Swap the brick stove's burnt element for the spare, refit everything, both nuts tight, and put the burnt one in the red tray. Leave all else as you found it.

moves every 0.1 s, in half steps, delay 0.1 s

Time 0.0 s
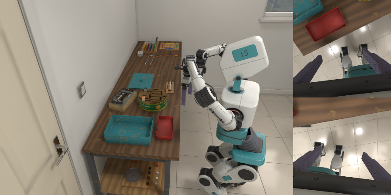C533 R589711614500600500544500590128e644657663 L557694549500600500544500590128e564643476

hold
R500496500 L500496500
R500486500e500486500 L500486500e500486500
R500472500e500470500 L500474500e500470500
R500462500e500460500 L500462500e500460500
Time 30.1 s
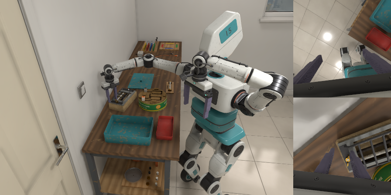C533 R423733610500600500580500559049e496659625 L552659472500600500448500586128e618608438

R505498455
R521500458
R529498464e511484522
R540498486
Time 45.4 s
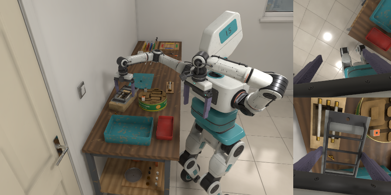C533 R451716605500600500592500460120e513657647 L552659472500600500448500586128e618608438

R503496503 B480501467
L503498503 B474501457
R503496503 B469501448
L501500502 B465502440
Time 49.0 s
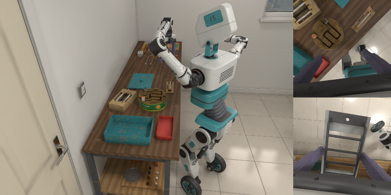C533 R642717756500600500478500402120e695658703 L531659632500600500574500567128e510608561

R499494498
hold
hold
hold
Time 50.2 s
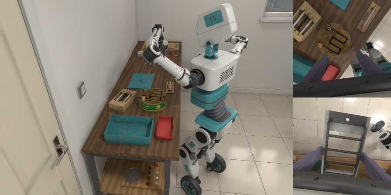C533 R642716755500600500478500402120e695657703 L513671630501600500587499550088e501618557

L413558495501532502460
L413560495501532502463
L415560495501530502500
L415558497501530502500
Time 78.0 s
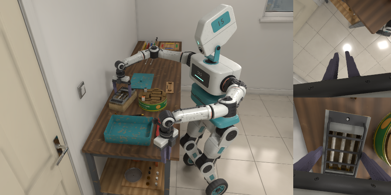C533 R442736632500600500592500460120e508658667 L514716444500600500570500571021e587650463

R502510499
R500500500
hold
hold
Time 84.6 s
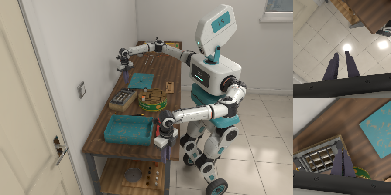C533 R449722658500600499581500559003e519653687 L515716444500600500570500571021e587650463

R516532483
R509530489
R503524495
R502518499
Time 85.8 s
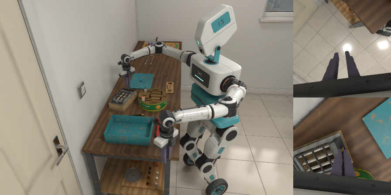C533 R452731655500600500581500559003e519656688 L515716444500600500570500571021e587650463

R500500500500500500540
R502500499500500500519
hold
hold
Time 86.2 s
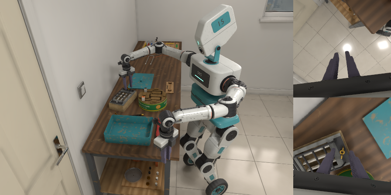C533 R452731655500600500581500559047e519656688 L515716444500600500570500571021e587650463

hold
R501500502
R504500511
R508500525
R503500537
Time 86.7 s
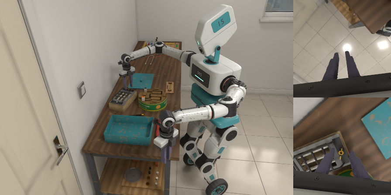C533 R453731657500600500581500559048e520656688 L515716444500600500570500571021e587650463

R500500542
R517500536
R537500524
R545500503
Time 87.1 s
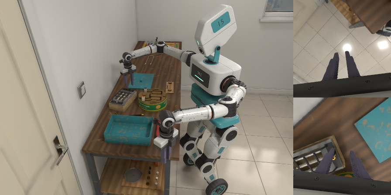C533 R455731664500600500581500559048e523658693 L514716444500600500570500571021e587650463

R540500481
R531500465
R523500458
R501500456e484486482 L500500500
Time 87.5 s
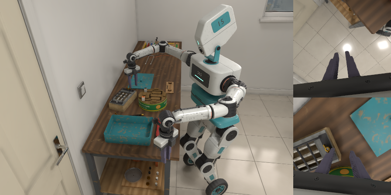C533 R463732660500600500581500559047e528658698 L515716444500600500570500571021e587650464

R479502460
R462500478
R453500498
R457500517
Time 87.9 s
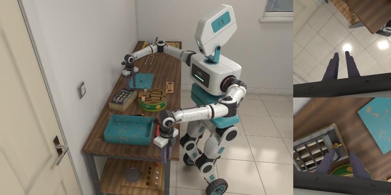C533 R458732654501600501581499559047e523656692 L515716444500600500570500571021e587650464

R470500532
R484500545
R500502548
R522502537
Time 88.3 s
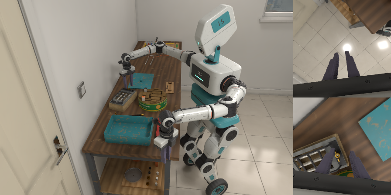C533 R453732661500600500581500559048e521657690 L514716444500600500570500571021e587650463

R540500521
R544500501
R539500478
R530500462
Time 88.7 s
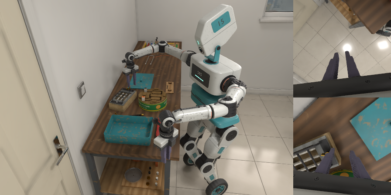C533 R460732664499600500581500559048e527658697 L515716444500600500570500571021e587650463

R522500456
R497500457
R474502462
R461502481
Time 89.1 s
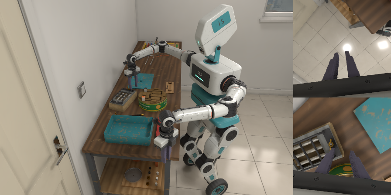C533 R462732656500600501581499559047e526658696 L515716444500600500570500571021e587650463

R455500503
R459498523e486492481
R469500535
R486500544
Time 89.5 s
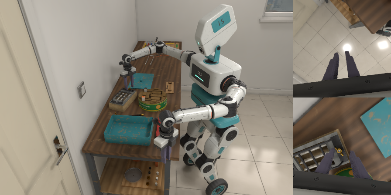C533 R454732657501600500581499559048e521657690 L515716444500600500570500571021e587650463

R505502544
R526500536
R541500519
R544500495
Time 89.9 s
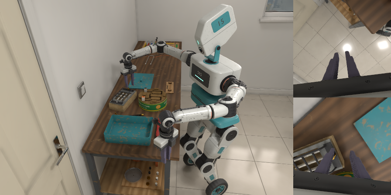C533 R456732665500600500581500559048e524657694 L514716444500600500570500571021e587650463

R539500476
R528500460
R518500455
R493500456
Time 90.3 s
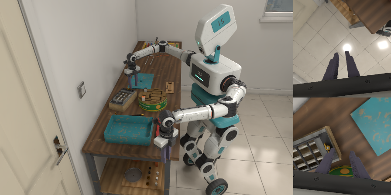C533 R463732659500600501581500559047e528658698 L515716444500600500570500571021e587650463

R470502465
R460502485
R455500510
R460500527
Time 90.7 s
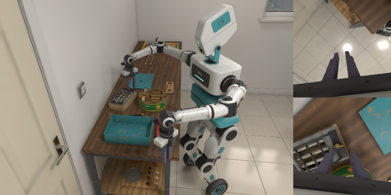C533 R457732654501600501581499559047e522657692 L515716444500600500570500571021e587650463

R471500536
R490500543
R510500545
R529500533e531498534
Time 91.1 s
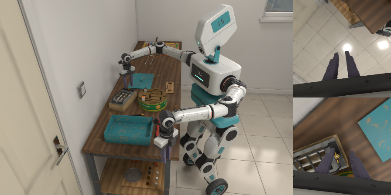C533 R453732662500600500581500559048e521658690 L514716444500600500570500571021e587650463

R544502514
R544502493
R535500472
R525500459
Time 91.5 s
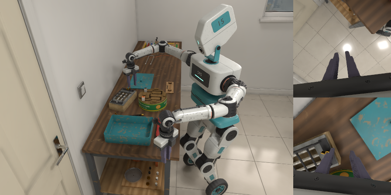C533 R461732663499600500581500559048e527658697 L515716444500600500570500571021e587650463

R515500454
R489500457
R467500468
R457500490
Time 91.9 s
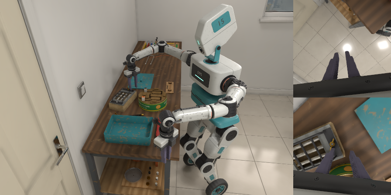C533 R462732655500600501581499559047e525657695 L515716444500600500570500571021e587650463

R456500513
R465500530
R475500533
R485500505
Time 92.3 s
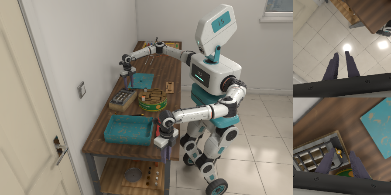C533 R453732658501600500581500559048e521657690 L515716444500600500570500571021e587650463

R494500475
R497500478e492492488
R500502492
R500500500
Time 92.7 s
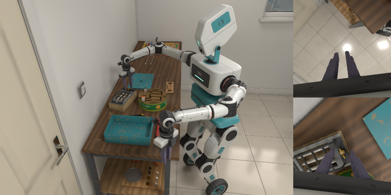C533 R452733655500600501581500559048e519657687 L515716444500600500570500571021e587650463

R501500502500500500460
R500500500500500500460
R500500500500500500460
hold
hold
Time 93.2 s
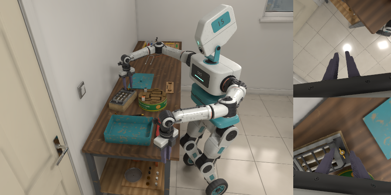C533 R452733655500600500581500559048e519656687 L515716444500600500570500571021e587650463

R500500500500500500469
hold
hold
hold
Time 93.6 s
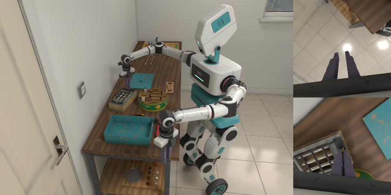C533 R452733655500600500581500559003e519657687 L515716444500600500570500571021e587650464

hold
R500500500500530500500
R500500500500562500500
R500500500501572502500
R499500498501574502500
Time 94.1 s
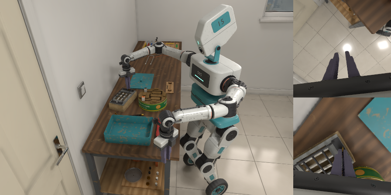C533 R452733655500600500592500539003e519657687 L515716444500600500570500571021e587650463

R499500498500574500500
R499500498500570500500e499490496
R500500500500546500500
hold
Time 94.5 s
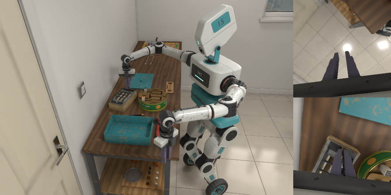C533 R452733655500600501599500488006e519656687 L514716444500600500570500571021e587650464

hold
hold
R498500501500504500523
hold
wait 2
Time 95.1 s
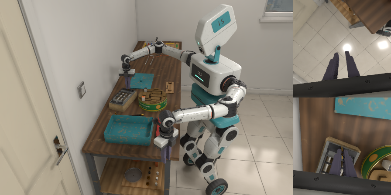C533 R452733655500600501598500482007e519655687 L515716444500600500570500571021e587650463

R500500500
hold
R500490500
R500474500
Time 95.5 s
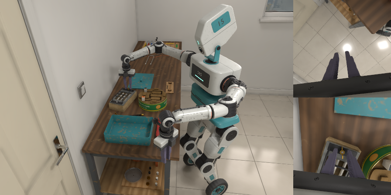C533 R452733655500600501598500480030e519655687 L515716444500600500570500571021e587650463

R500454500
R500438500
R500438500
R502452499500500500500
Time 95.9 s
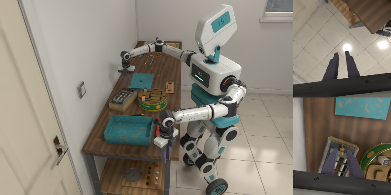C533 R452723655500600500598500480030e520653687 L515716444500600500570500571021e587650463

R501472498
R500488500
hold
hold
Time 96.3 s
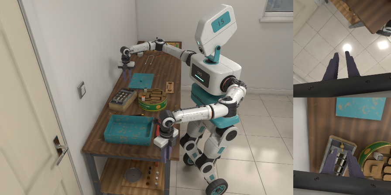C533 R452716655500600500598500480030e520651687 L515716444500600500570500571021e587650463

hold
B500500504
B500500516
B500500532
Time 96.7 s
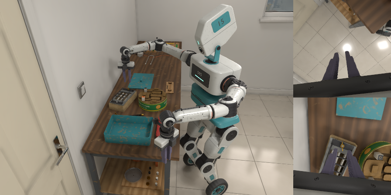C533 R451716654500600500598500481030e519651687 L516716443500600500569500572021e588650463

R499500496 L503500497 B500500547
R498500494 B500500558
L501500498 B500500565
L502500499 B500500566
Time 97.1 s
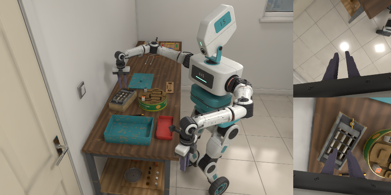C533 R443716627500600500600500496030e507651672 L540716429500600500557500582021e605650461

B500500562
B500500553
L498500501 B500500541
R501500502 B500500525
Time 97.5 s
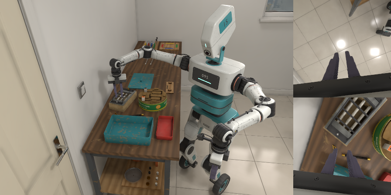C533 R440716595500600501599500514030e493650650 L571716418499600500542500591021e631650461

L496500501 B500500509
R499500504
L497500503
hold
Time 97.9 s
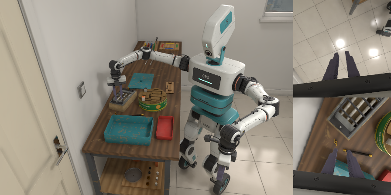C533 R440716591500600501599500517030e491650645 L575716417500600500539500592021e636650462

hold
hold
hold
R492506500500488500500
R483514499500472500500
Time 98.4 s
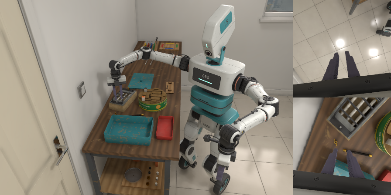C533 R440716591500600500598500518030e491651645 L575716417500600500539500592021e636650462

R472528496500456500500
R466544498500448500500
R472562498500456500500
R480572498500468500500
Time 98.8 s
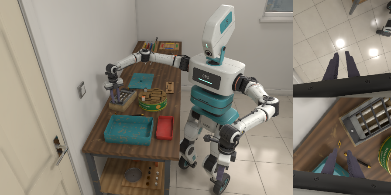C533 R433724590500600500587500549030e489653641 L575716417500600500539500592021e636650462

R489562499500482500500
R496542499
R500520500
hold
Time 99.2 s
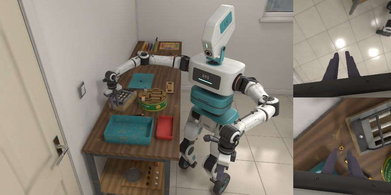C533 R431736590501600501581499559030e488659638 L575716417500600500539500592021e636650462

hold
hold
R499516498498500501500
R501532496
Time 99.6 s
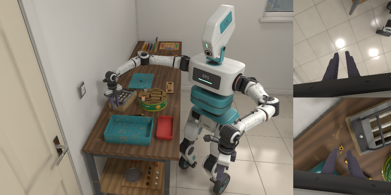C533 R431736590500600500581500559030e488659638 L575716417500600500539500592021e636650462

R501540496
R501542496501498502500
R501536498
R501526498500500500500
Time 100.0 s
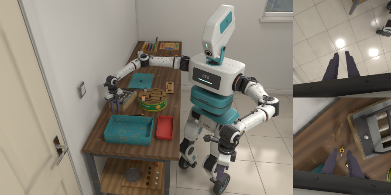C533 R432745589500600500580500560030e488662637 L575716417500600500539500592021e636650462

R500520500
R500516500
R500510500
hold
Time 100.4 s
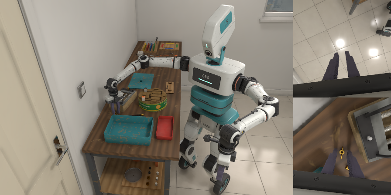C533 R432749589500600500580500559030e488664636 L575716417500600500539500592021e636650462

R500500500
R500500500500500500470
hold
hold
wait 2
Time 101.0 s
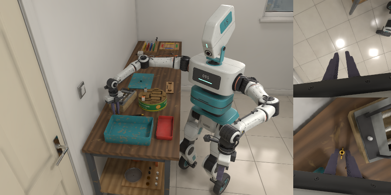C533 R432750589500600500580500559011e488664636 L575716417500600500539500592021e636650462

hold
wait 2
R500480500
R500458500e501476504
R500434500
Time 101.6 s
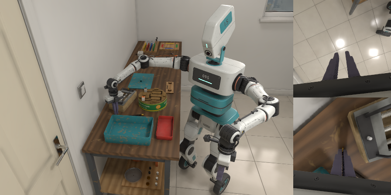C533 R432748589500600500580500559003e488664637 L575716417500600500539500592021e636650462

R501418502
R499410511
R497414524
R494436550
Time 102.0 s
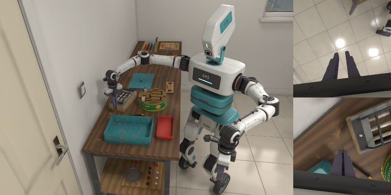C533 R432731590499600500580501559003e489657639 L575716417500600500539500592021e636650462

R494460575
R493482586500502500500
R493496580
R493500561
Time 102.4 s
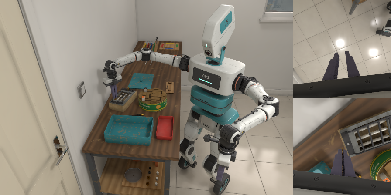C533 R430721605499600499581501559003e491655649 L575716417500600500539500592021e636650462

R496500541
R498500521
hold
hold
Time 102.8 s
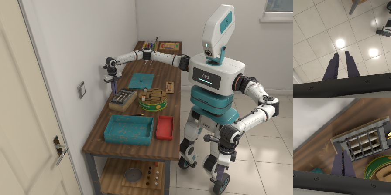C533 R430721615500600500581501559003e493656655 L575716417500600500539500592021e636650462

hold
R505512488
R510522478
R511530476
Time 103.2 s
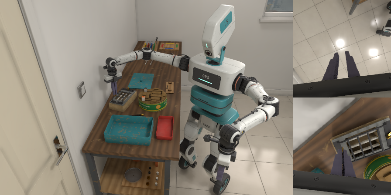C533 R430722614499600500581501559003e493656655 L575716417500600500539500592021e636650462

R510530478
R506524486499500498500
R503518495
R500514500
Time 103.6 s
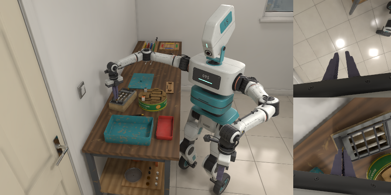C533 R432728609500600500581500559003e492657654 L575716417500600500539500592021e636650462

R500512500
R500510500
R500508500
R500508500
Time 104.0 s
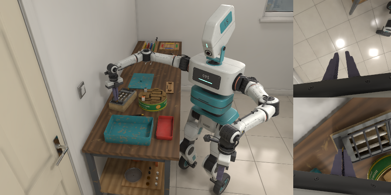C533 R432730609500600500581500559003e492658653 L575716417500600500539500592021e636650462

hold
hold
R498500501501500502540
R498500501501500502540
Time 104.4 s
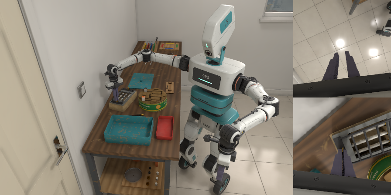C533 R432732609500600500581500559003e492659653 L575716417500600500539500592021e636650462

R498500501500500500540
R500500500500500500532
hold
hold
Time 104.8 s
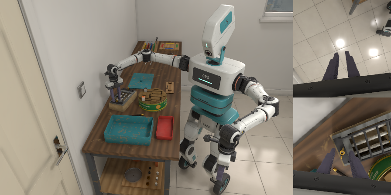C533 R432732609500600500581500559043e492659654 L575716417500600500539500592021e636650462

hold
hold
R499500498
R496500489e496490487
